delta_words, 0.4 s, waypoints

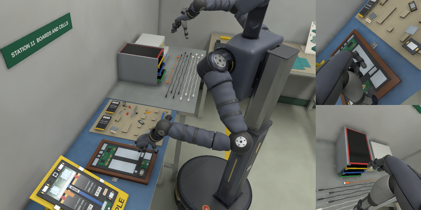R 156 528 1401, 0 100 0, -67 0 74, 96, tips 15 -12 123, 21 106 124, 4 106 125, -13 107 122, -28 104 102. L -12 899 793, 10 99 -4, 91 -11 -40, 30, tips 15 -16 110, 16 -78 110, 6 -44 73, -10 -40 65, -21 -39 59. Base. Camera 957, 3 61 79, 100 -5 0

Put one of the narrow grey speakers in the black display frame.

R left 1 L left 25 down 1 away 153 tipaway 2 cw 14 tipleft 3 open 2t500502500i499498500m500500501r500500500l500500501 B500500500
